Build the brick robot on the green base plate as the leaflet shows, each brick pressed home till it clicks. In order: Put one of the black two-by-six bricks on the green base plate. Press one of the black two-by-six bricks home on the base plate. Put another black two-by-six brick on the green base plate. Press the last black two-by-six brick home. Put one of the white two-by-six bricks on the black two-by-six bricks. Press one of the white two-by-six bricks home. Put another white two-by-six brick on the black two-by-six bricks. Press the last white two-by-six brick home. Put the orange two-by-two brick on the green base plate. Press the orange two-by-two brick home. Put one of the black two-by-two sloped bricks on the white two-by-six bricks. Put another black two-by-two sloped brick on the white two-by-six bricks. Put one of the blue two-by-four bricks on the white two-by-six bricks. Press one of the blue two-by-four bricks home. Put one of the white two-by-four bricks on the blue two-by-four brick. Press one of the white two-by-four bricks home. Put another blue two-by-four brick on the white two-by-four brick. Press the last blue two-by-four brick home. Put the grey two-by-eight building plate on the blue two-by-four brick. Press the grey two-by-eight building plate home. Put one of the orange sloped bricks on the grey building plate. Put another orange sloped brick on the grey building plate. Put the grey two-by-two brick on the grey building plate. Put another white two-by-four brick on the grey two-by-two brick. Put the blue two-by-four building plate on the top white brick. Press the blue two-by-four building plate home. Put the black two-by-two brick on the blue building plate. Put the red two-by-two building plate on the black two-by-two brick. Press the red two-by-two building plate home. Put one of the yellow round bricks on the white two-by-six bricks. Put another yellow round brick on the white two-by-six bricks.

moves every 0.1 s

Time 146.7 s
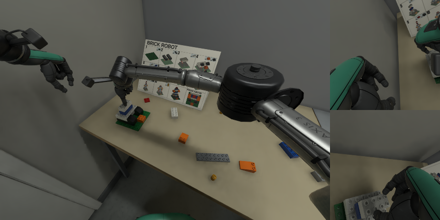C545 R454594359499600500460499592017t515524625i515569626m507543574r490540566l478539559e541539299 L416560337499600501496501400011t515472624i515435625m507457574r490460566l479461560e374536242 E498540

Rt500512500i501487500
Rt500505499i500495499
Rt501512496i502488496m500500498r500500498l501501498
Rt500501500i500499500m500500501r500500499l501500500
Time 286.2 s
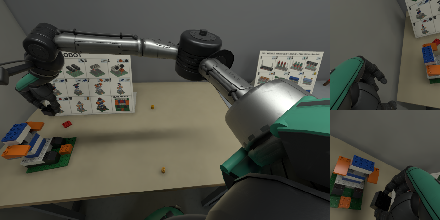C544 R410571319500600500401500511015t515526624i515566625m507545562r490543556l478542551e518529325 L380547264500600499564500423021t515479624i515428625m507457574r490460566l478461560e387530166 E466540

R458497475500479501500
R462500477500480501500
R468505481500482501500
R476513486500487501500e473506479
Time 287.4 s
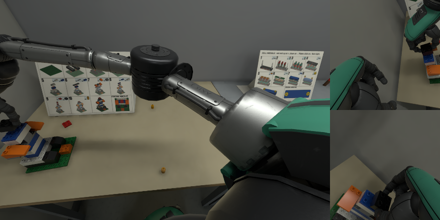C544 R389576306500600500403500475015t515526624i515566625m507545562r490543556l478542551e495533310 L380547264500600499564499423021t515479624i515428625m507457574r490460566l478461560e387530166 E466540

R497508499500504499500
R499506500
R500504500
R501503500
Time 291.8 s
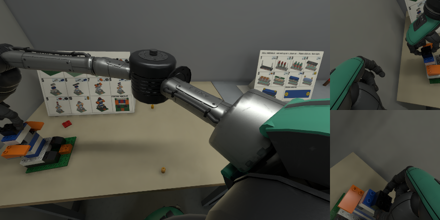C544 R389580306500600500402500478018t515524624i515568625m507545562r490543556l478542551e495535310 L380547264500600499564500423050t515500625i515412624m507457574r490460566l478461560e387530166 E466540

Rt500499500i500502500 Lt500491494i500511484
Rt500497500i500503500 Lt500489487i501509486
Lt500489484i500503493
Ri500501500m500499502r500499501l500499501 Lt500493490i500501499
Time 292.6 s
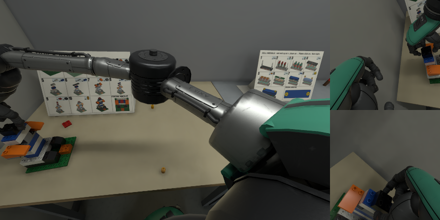C544 R389580306501600500402501478022t515521624i515572625m507544569r490541561l478540555e495535309 L380547264500600499564500423027t516483609i516424608m506457574r490460566l479461560e387530166 E466540

Rm500500505r500498503l501499503 Lt500501499i500499500
R500498500m500500502r500499503 Lt501500497m500500501
R501489500m500500502r500500502l500500502
R502477500r500500502 Lt500499499l500499500
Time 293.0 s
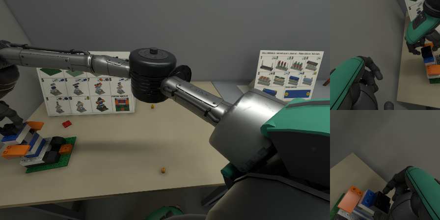C544 R389577306501600500402501478022t515521624i515573625m507544573r490539564l479539558e495534310 L380547264500600499564499423028t517483607i516424608m506457575r490460566l479462560e387530166 E466540

R512474506500503500500r500500502
R526479513500508500500r500501501l500500501
R537484520500511500500r500501501e541487529 L504495506
R544488523500512500500e545487528 L508490514499499501500
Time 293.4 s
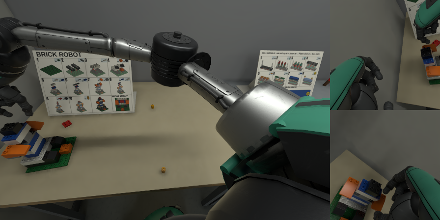C544 R401568312500600501400500490022t515521624i515573625m507544574r490540566l478539559e506528318 L381546266500600499564499423028t516483607i516424608m506457575r490460566l478461560e387529167 E466540

R546491525499513499500e548491524 L512496524499498501500
R546492525499513499500e546492519 L514509533499498501500
R546494524500513499500e545492515 L514521538499498502500
R546493524500513499500 L513527540499498502500
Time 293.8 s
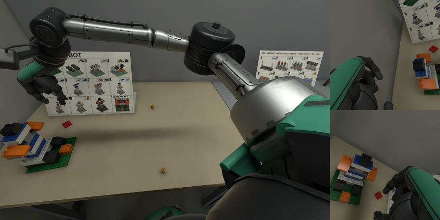C544 R421565323500600501401500510022t515521624i515573625m507544574r490540566l478539560e526525327 L386551281498600497566499425028t516483607i516423608m506457575r490460566l478461560e383528182 E466540

R546494524499513499500 L512531541499498501500
R546494525499512499500 L510532541499498501500
R547494525500512499500e544497502 L509533540499497502500
R547494524500513500500e545497499 L508533540500497502500
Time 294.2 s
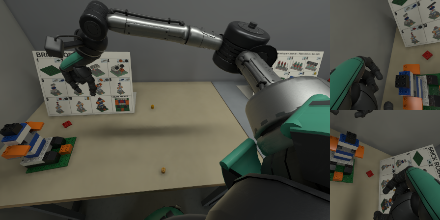C544 R441562333499600500404499529022t515521624i515573625m507544574r490540566l478539560e546524329 L390565299496600495569499428028t516483607i516423608m506457575r490460566l478461560e382530200 E466540

R546495524500513499500e541500497 L506533540500498502500
R546496524500513499500e540501494 L505534540499498502500e508509539
R546495525500513499500e539501492 L503535540499498502500e511508538
R546494525500512499500e538501490 L502534539500498502500e513510536
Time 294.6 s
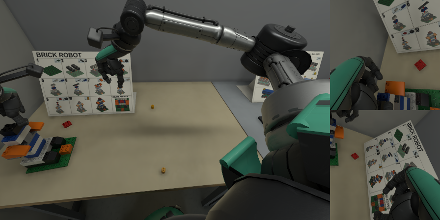C544 R462560344500600500412499548022t515521624i515573625m507544574r490540566l478539560e565524327 L392580316494600492571499430028t516483607i516423608m506457575r490460566l478461560e385534218 E466540

R546497524499512499500e536504488 L501537538500497502500e516514537
R546496524500513500500 L500536538500497502500
R545496524500513500500 L499536538500498501500
R545497524500512499500 L497537536500498501500
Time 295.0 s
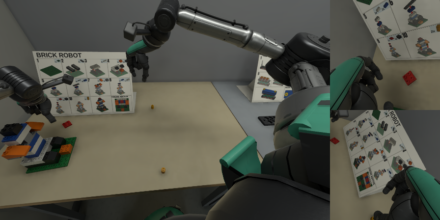C544 R482559355499600500423499564022t515521624i515573625m507544574r490540566l478539560e580527321 L392596333493599491574499432028t516483607i516423608m506457575r490460566l478461560e394541235 E466540

R543498523500512499500 L496537533500498502500
R540500521500512499500 L495537528500498502500
R534504518500510499500 L496534521500498502500
R527509515500508500500 L496531514
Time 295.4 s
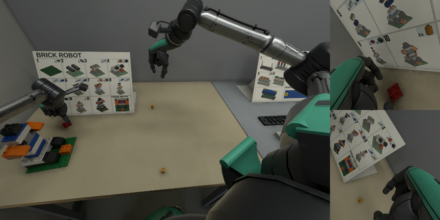C544 R498560363500600500434500575022t515521624i515573625m507544574r490540566l478539560e590529315 L390612344492599489576499435028t516483607i516423608m506457575r490460566l478461560e406548247 E466540

R517508509500505500500 L497521507
R507503502 L497509502
hold
L499500499
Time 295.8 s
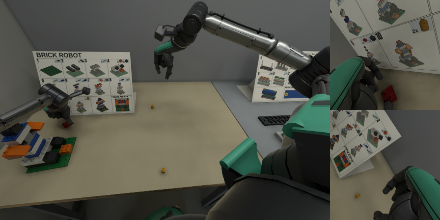C544 R502561365500600500436500577022t515521624i515573625m507544574r490540566l478539560e593531313 L390616345491599489576500435028t516483607i516423608m506457575r490460566l478461560e410551250 E466540

hold
hold
L497508496e496500497
L493516492500501500500
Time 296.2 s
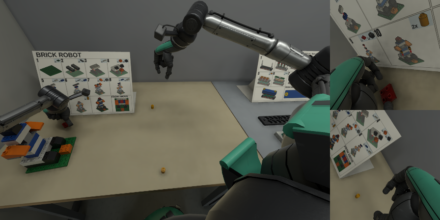C544 R502561365500600500436500577022t515521624i515573625m507544574r490540566l478539560e593530313 L389618344491599489575500434028t516483607i516423608m506457575r490460566l478461560e409551249 E466540

L494517493
L497513496
L499508498
hold
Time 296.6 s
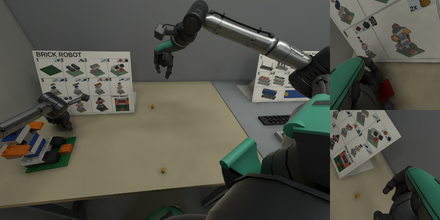C544 R502561365500600500436500577022t515521624i515573625m507544574r490540566l478539560e593530313 L387622343490599490575500434028t516483607i516424607m506457575r490460566l478461560e408553248 E466540

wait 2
Lt500497500i500502501
Lt501492500i501508501
Lt501488500i501511501
Li501511501
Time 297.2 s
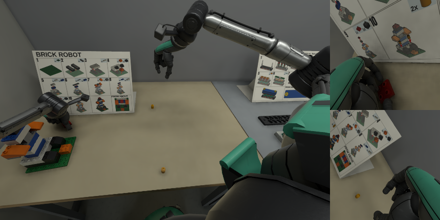C544 R502561365500600500436500577022t515521624i515573625m507544574r490540566l478539560e593530313 L387622343490599490575501434018t516476607i517429607m506457575r490460566l478461560e408553248 E466540

Lt501494500i501509501
Lt500505499i500501499m500500499
Lt500501498i501505498m500500497r500500497l501500498
Lt500496497i501508496
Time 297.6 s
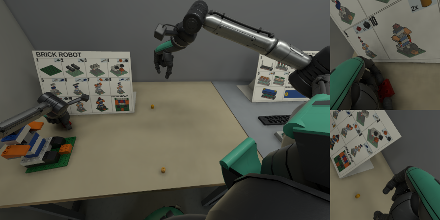C544 R502561365500600500436500577022t515521624i515573625m507544574r490540566l478539560e593530313 L387622343490599490575501434017t517476607i517432607m506457574r490460566l478461560e408553248 E466540

Lt500493498m500500497r500500497l501500497
Lt501490498i501509498m500500497r500500497
Lt501491497i502510497m500500497r500500497l500500498
Li502511497m500500497r500500497l500500498
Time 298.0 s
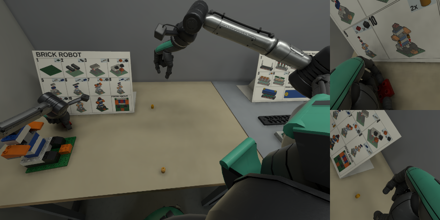C544 R502561365500600500436500577022t515521624i515573625m507544574r490540566l478539560e593530313 L387622343491599490575500434015t517475607i517433607m506456570r490460562l479461556e408553248 E466540

Lm500500497r500500497l500500498
hold
Lm500500497r500499497l500499498
hold
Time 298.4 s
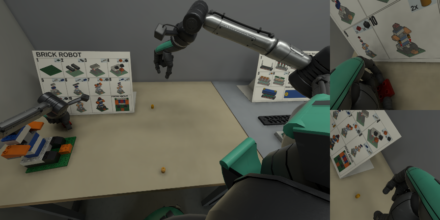C544 R502561365500600500436500577022t515521624i515573625m507544574r490540566l478539560e593530313 L387622343491599490575500434015t517475607i518433607m506456566r490460559l479460554e408553248 E466540

Lt501491496m500500497l500499498
L501501500
L501499500m500499498r500499499l500499498
L501495500
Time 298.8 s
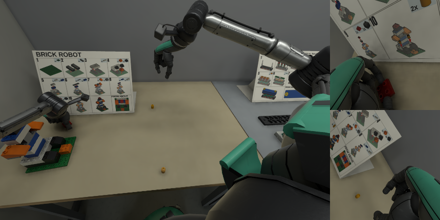C544 R502561365500600500436500577022t515521624i515573625m507544574r490540566l478539560e593530313 L388622343491599490575500434016t518475607i518433608m506456563r490459557l478459551e408553248 E466540

L501490500
L500479500m500499500r499499499
L500470499500501500500
L499462499500503500500
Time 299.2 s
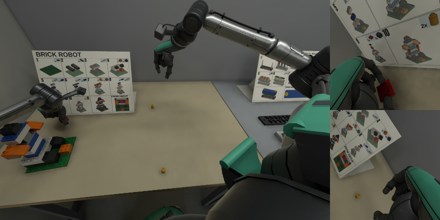C544 R502561365500600500436500577022t515521624i515573625m507544574r490540566l478539560e593530313 L388611342490599490574500433016t518475607i518433608m506455563r490458556l478458551e405550246 E466540

L500458498500505500500e488479493
R500500500 L500453496500506500500e486476491
L500450495500508500500e486477488
L500450491499510500500e485479485
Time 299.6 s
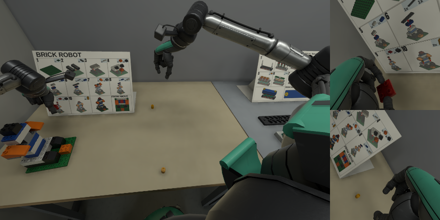C544 R502561365500600500436500577022t515521624i515573625m507544574r490540566l478539560e593531313 L388591341489599491567501425016t518475607i518433608m506455563r490458556l478458551e399540242 E466540

L500449486499512500500e483479479
L500455478500513499500e480483473
L500459470500514499500
L501470460499516500500
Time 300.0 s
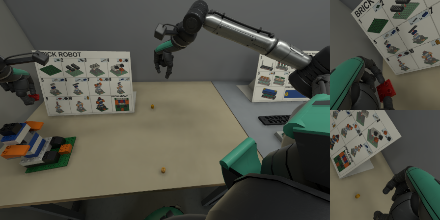C544 R502561365500600500436500577022t515521624i515573625m507544574r490540566l478539560e593530313 L388572330487599494550501413016t518475607i518433608m506455563r490458556l478458551e391532230 E466540

L501481454499516500500
L501492453500515499500
L501501456499515499500
L500511466499513499500
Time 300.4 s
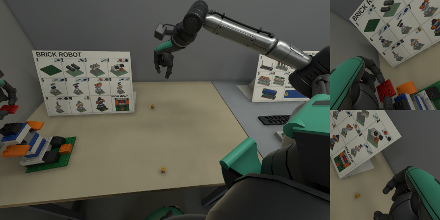C544 R502561365500600500436500577022t515521624i515573625m507544574r490540566l478539560e593530313 L388569311485599497529501404016t518475607i518433608m506455563r490458556l478458551e383533209 E466540

L500517476499509499500e496504472
L501513487499505499500
hold
hold
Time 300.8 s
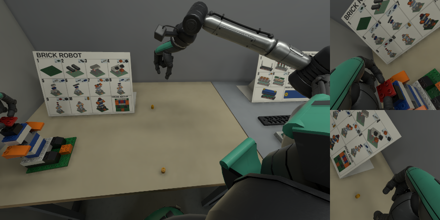C544 R501561365500600500436500577022t515521624i515573625m507544574r490540566l478539560e593530313 L388574306486599497522500403016t518475607i518433608m506455563r490458556l478458551e382534201 E466540

hold
hold
hold
L497504497502503500500
L495508495503505500500
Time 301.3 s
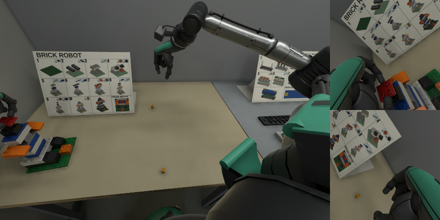C544 R501561365500600500436500577022t515521624i515573625m507544574r490540566l478539560e593530313 L388574306486599497522500402016t518475607i518433608m506455563r490458556l478458551e382535200 E466540

L495508495502504500500
L498505498
L500504499t499492497i501512494r500499500
L501504500
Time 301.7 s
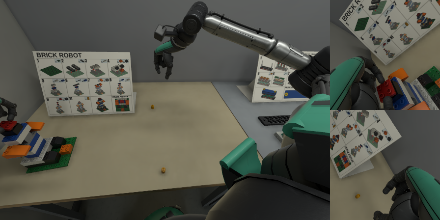C544 R501561365500600500436500577022t515521624i515573625m507544574r490540566l478539560e593530313 L387577305486599500517503402016t518475607i517433608m506455563r490458556l478458551e382536197 E466540

hold
hold
hold
Lt500492498i502510497
Lt501498506i499501508m500501501
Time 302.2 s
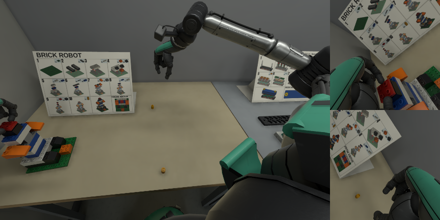C544 R501561365500600500436500577022t515521624i515573625m507544574r490540566l478539560e593530313 L387578305486599500517503402016t517475607i517433608m506455563r490457556l478458551e381536197 E466540

Lt498512516i497482518m500501505r500501502l500501501
Lt498525517i497469516m500500507r500502506
Lt497534509i500469507m500501509r500502508l501503505
Lt500524501m500501507l500500506
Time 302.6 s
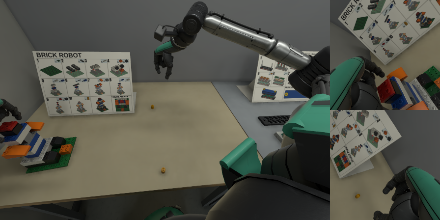C544 R502561365500600500436500577022t515521624i515573625m507544574r490540566l478539560e593530313 L387578305486599500517503402053t515498625i514404626m506456570r490459561l478460552e382536197 E466540

Lt500512498i501490497r500501505l501501506
Lt500505499r500500502
Lt499503499l501501503
hold
Li500496499
